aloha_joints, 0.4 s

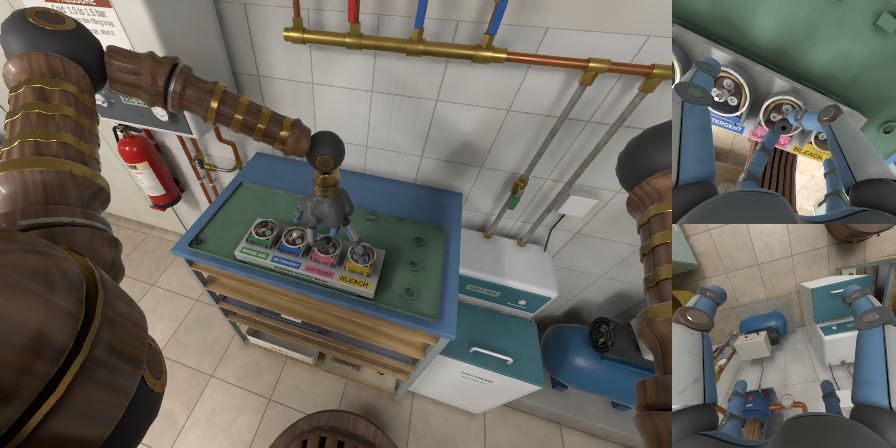R joints 1 96 83 95 -96 -96 -130, 517 -705 259, 0 0 -100, 84 54 0, 195, tips 0 -110 179, 109 0 179, 0 109 179, -109 0 179. L joints 48 109 -112 123 -85 62 51, 566 200 96, 0 0 -100, 94 -34 0, 24, tips 0 22 179, 116 0 177, 0 -22 179, -116 0 177. Torso joints 346. Base. Camera 112 24 708, 63 21 -75, 32 -95 0
[0.829, 1.894, -1.951, 2.142, -1.491, 1.085, 0.887, 0.12, 0.000, 0.022, 0.179, 0.116, 0.000, 0.177, 0.000, -0.022, 0.179, -0.116, 0.000, 0.177, 0.026, 1.670, 1.448, 1.664, -1.679, -1.684, -2.275, 1.00, 0.000, -0.110, 0.179, 0.109, 0.000, 0.179, 0.000, 0.109, 0.179, -0.109, 0.000, 0.179, 0.346, 0.000, 0.000, 0.000]

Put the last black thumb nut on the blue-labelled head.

[0.830, 1.895, -1.950, 2.143, -1.490, 1.085, 0.886, 0.16, 0.000, 0.026, 0.179, 0.143, 0.000, 0.161, 0.000, -0.026, 0.179, -0.143, 0.000, 0.160, 0.026, 1.670, 1.448, 1.665, -1.679, -1.683, -2.275, 1.00, 0.000, -0.110, 0.179, 0.109, 0.000, 0.179, 0.000, 0.109, 0.179, -0.109, 0.000, 0.179, 0.346, 0.000, 0.000, 0.000]
